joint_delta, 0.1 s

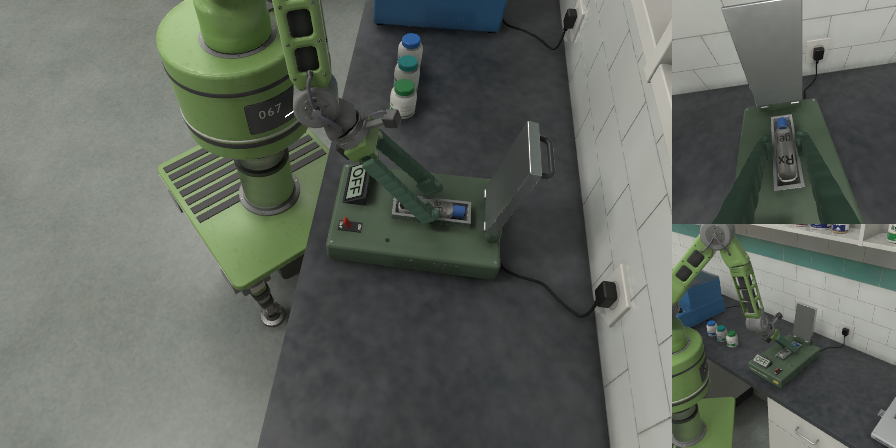R joints 6 36 132 -64 -35 17, 614 105 103, 47 47 -75, 70 -71 0, 46. Torso joints 114. Camera 1029 -373 926, -48 30 -83, 57 82 -4

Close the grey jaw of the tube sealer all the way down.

R498459502441518573515
